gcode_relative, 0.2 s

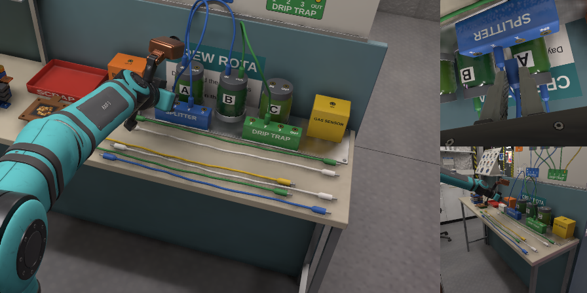R 822 190 125, 83 -1 -55, 2 100 0, 14. Camera -41 -331 860, 69 29 -67, 45 -89 7

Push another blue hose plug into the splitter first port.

G91 G1 X9.4 Y9.5 Z1.9 A-0.2 B-3.8 C-3.5 S0.2
